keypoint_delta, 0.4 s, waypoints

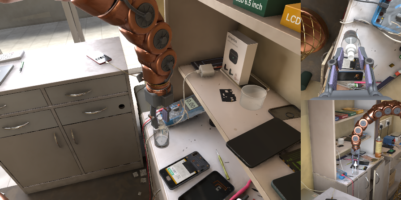R -4 462 484, -1 100 1, 80 0 60, 33. Camera 1266, -5 61 79, 100 8 0

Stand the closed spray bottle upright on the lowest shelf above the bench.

R508499496516500481456498529
